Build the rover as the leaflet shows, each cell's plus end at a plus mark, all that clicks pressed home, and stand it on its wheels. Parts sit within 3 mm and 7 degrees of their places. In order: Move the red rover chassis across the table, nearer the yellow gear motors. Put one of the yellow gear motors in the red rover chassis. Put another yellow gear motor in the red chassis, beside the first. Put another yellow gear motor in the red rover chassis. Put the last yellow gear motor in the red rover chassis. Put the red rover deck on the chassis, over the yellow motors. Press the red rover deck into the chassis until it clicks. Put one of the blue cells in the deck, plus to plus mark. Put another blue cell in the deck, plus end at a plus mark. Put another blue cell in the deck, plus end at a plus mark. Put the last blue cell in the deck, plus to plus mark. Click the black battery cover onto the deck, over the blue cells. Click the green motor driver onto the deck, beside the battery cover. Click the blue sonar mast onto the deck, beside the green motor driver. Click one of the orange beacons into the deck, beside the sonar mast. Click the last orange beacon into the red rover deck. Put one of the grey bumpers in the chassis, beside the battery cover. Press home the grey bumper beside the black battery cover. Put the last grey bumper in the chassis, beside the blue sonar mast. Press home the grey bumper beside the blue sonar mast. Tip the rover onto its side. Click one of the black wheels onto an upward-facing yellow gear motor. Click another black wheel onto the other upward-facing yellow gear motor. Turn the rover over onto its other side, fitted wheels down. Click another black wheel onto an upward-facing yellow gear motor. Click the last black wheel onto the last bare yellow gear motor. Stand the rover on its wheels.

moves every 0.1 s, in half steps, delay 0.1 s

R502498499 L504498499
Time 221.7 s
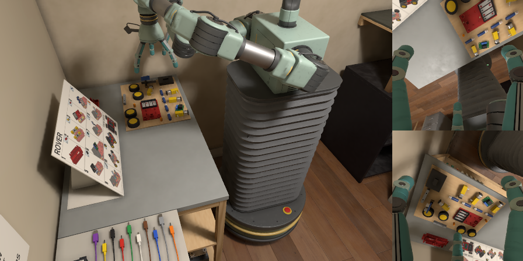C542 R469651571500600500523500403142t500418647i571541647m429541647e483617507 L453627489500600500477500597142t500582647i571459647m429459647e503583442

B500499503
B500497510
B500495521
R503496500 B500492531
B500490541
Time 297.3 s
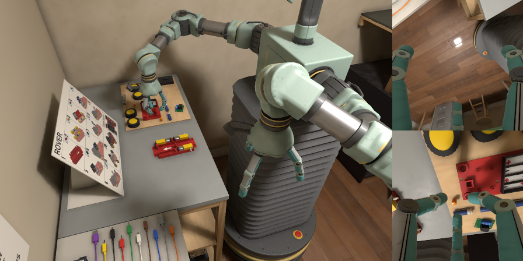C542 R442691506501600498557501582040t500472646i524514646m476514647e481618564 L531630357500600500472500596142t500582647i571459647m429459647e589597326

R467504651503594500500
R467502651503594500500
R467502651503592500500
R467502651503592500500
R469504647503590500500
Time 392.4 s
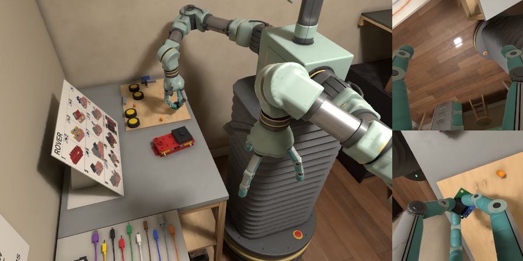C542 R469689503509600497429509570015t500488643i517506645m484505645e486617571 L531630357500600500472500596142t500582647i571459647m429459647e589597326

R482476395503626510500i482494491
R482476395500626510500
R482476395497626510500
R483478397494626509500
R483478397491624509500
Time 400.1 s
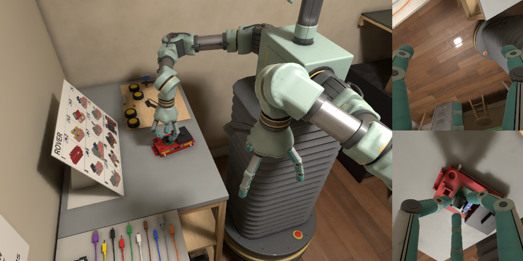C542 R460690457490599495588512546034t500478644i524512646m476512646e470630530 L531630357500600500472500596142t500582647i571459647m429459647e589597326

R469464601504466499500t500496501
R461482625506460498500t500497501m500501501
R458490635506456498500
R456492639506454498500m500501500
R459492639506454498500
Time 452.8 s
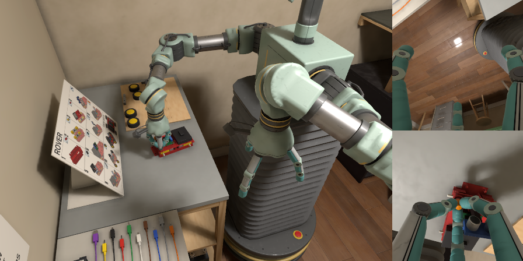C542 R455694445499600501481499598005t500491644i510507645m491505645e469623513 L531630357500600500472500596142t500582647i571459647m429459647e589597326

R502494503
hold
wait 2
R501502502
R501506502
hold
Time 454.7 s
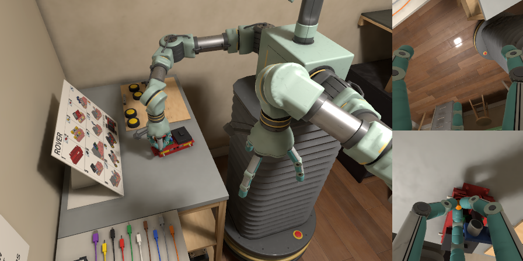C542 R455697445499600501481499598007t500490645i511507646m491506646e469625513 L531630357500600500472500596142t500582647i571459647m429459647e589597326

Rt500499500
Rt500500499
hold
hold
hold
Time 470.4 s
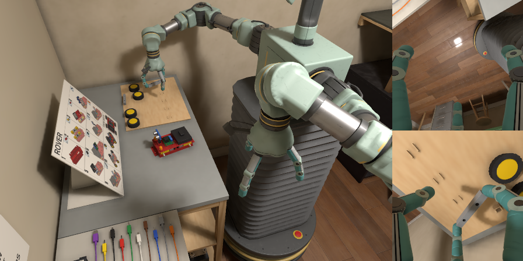C542 R446689544501600497434503575086t500451646i546525647m455525647e501618588 L531630358500600500472500596142t500582647i571459647m429459647e589597326

R582486378502436499500m514498499e468484469
R582486378500436500500i485497498e465486464
R582486378500436500500m515497498
R582486378499436498500
R582486378500436497500i484498498m516497498
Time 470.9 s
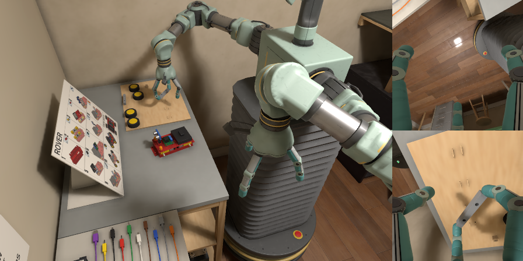C542 R461687520502600499408502540086t500451646i545525647m455525647e494615581 L531630358500600500472500596142t500582647i571459647m429459647e589598326

R582486378500436497500
R582488378499436498500m516498498
R581488379499436498500i483498498m517498498
R581488379499436498500
R581488379499436498500i482498498m518498498
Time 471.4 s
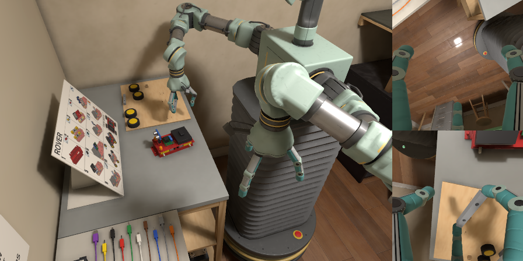C542 R475685498503600500400503501086t500451646i545525647m455525647e484612568 L531630358500600500472500596142t500582647i571459647m429459647e588598326

R581492379500434497500
R577502384500436497500
R563530406499448498500i481498498m519498498
R547560432499466498500
R528580463i480498498
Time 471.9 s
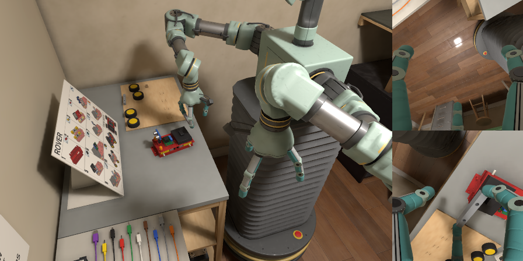C542 R490688474504600503409505459086t500451646i545525647m455525647e472613539 L531630357500600500472500596142t500582647i571459647m429459647e589598326

R513580484m520498498
R505558497
Ri479498497m521497497
Rm521497497
hold
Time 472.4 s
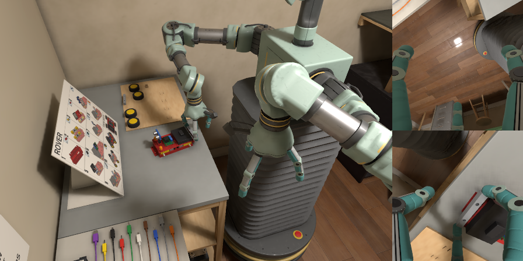C542 R491699471505600502410505457086t500451646i545525647m455525647e471620535 L531630357500600500472500596142t500582647i571459647m429459647e589598326

Ri478497497m522497497
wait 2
Ri477497497m523497497
R501498504
hold
Ri476497497m524497497
R501498504m524497496
Rm525497496
Ri475497496
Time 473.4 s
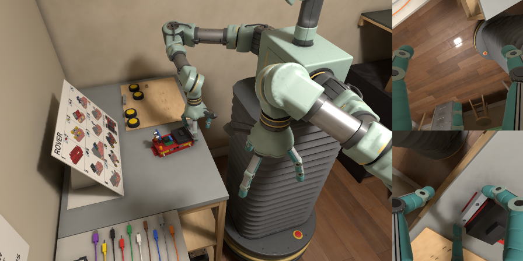C542 R491699472504600502410505457086t500451646i545525647m455525646e471620535 L531630357500600500472500596142t500582647i571459647m429459647e589598326

Ri475496496
Rm525496496
R500504500497500502500i474496496m526496496
R496510498494502509500
R494514499492502513500
Ri473496496m527496496
R500508500
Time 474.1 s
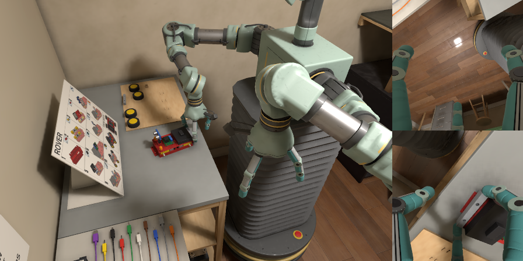C542 R490701471500600499409499458086t500451646i545525647m455525647e471621536 L531630357500600500472500596142t500582647i571459647m429459647e589598326

R500512500m527496495
R501514502i472496495m528496495
R501510502
Ri472495495
Ri471495495
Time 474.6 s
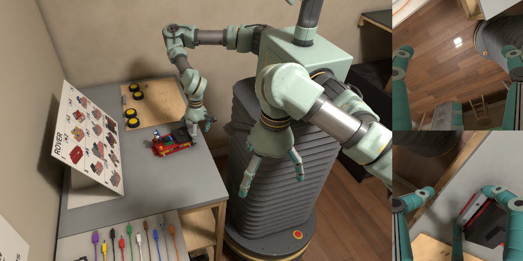C542 R490703471499600499409498458086t500451646i545525647m455525646e471623536 L531630357500600500472500596142t500582647i571459647m429459647e589598326

Rm529496495
hold
hold
R501502502i470495494
R501504502t500495501i473497496m527497496
Rt500495500i474497496m526498496
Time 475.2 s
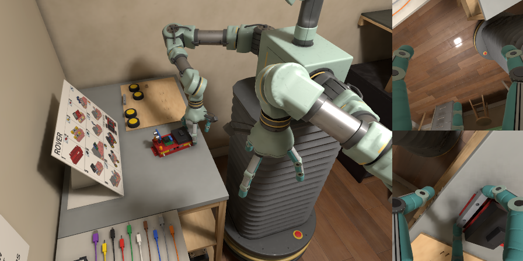C542 R490703471499600499409498458086t500450646i545525646m455525646e471623536 L531630357500600500472500596142t500582647i571459647m429459647e589598326

R504502502t500496500i475498496m525498496
Rt500497500i476499497m524500497
R505500504t500497500i477500497m523500497
R505498504t500496500i480501498m521501498
R505498504i481501498m520501498
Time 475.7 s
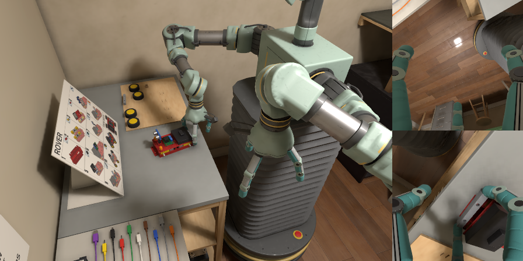C542 R490704471499600499409498458091t500444647i545527647m455527647e471624536 L531630357500600500472500596142t500582647i571459647m429459647e589598326

Ri482501498m519501498
R505498504i483500498m518500498
Ri484500499m517500499
R502498503i485499499m516499499
Ri486499499m515499499
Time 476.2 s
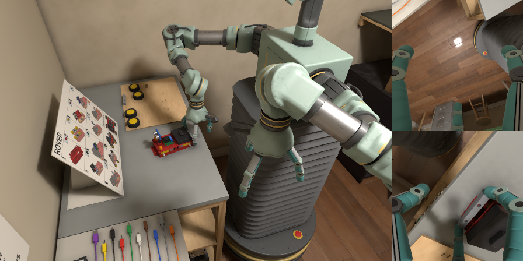C542 R491704472499600499409498458095t500442647i545529647m454530647e471624536 L531630357500600500472500596142t500582647i571459647m429459647e589598326

Ri487498499m514498499
Ri488498499
Ri489498499m513498499
Ri490498500m512498500
Ri491498500m511498500
Ri492498500m510498500
Ri492498500m509497500
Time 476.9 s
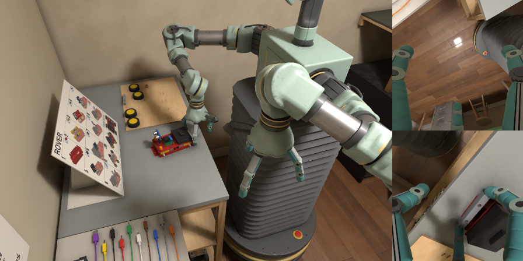C542 R491704472499600499409498458096t500442647i546529647m454530647e471624536 L531630357500600500472500596142t500582647i571459647m429459647e589598326

Ri493498500m508497500
Ri494498500m507497500
Ri495498500m506498500
Rm505498500
Rt500499500i498499500m503499500
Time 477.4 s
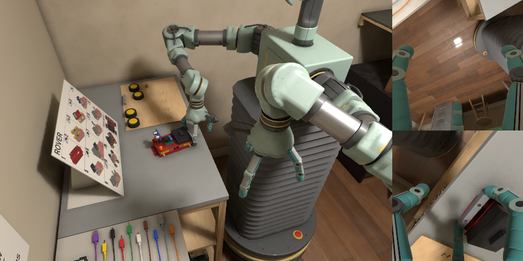C542 R491704472498600499409498458096t500441647i547529647m454528647e471624536 L531630357500600500472500596142t500582647i571459647m429459647e589598326

Ri499500500m502500500
Rt500499500m501500500
R502496503i500501500m500500499
Ri501500500m499500499
Ri502500500m499500500
R501498502i502500500m498501500
Ri503501500m497501500
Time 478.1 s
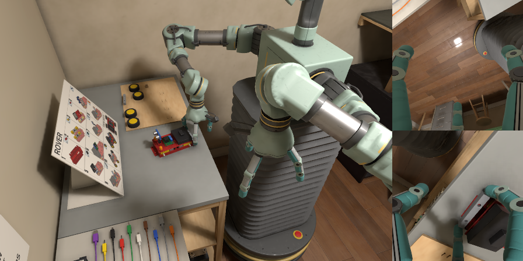C542 R491704472499600499409498458099t500441647i548529647m452529646e471624536 L531630357500600500472500596142t500582647i571459647m429459647e589598326

Ri503501500m497501500
hold
Rm498500500
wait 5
R501490502500498500500
R501484502t500501500m501500500
R501478502502498499500t500506500i494496500m507496500
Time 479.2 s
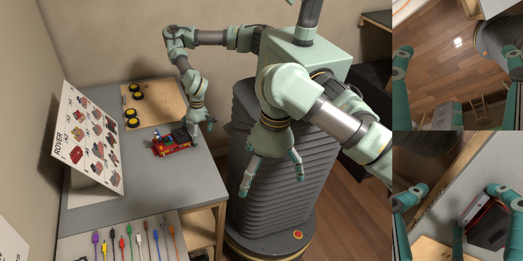C542 R491703472499600499410498457103t500441647i551530647m448530646e471623536 L531630357500600500472500596142t500582647i571459647m429459647e589598326

R501478502t500504500i498498500m503498500
R498482501500500503500t500504500i496498500m505497500
R498488501496500505500t500506500i493496500m505497500
R498494501494500509500t500509500i492495500
R497498500494500509500t500508500m507496500
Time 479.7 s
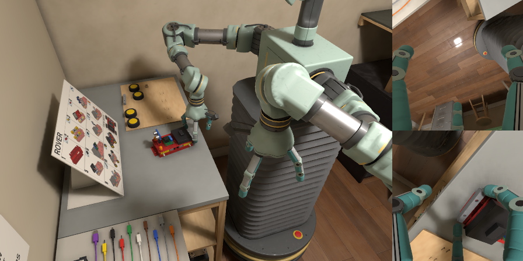C542 R491700471497600499410497457086t500449647i544526647m456526646e471621536 L531630357500600500472500596142t500582647i571459647m429459647e589598326

R497500500495500511500t500504500i496497500m505497500
R497500500495500511500t500505500i496498500m504498500
R497500500494500512500t500505500i495498500m504498500
R497500500494500512500t500506499i492495499m508495499
R497500500t500518496i477487493m523487494
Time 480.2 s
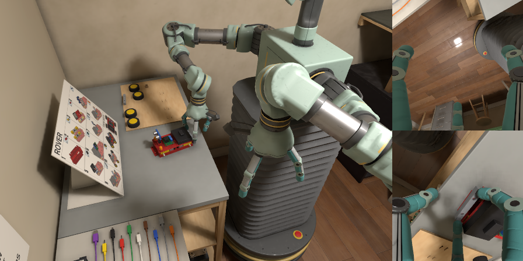C542 R490700471490599495410489457069t500458647i537521647m462522646e471621536 L531630357500600500472500596142t500582647i571459647m429459647e589598326

R498500501t500500501i501500500m501500500
Rt500495501i507504501
Ri511506503
hold
Rt500499500
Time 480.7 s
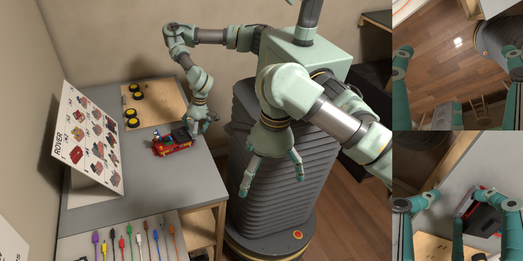C542 R489701471488599494411486457065t500460646i535520647m466520646e471621536 L531630357500600500472500596142t500582647i571459647m429459647e589598326

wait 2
R500500500
R498502501
R500510500
R501516502
R501522502i500501500
R500528503m500501501
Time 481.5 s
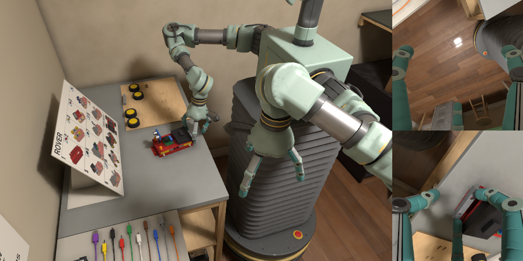C542 R489701470487599493411485457065t500459646i535519646m465520646e471622536 L532630357500600500472500596142t500582647i571459647m429459647e589598326

R500528503
Ri501502501
Rm501501502
hold
Ri502502502m501501503
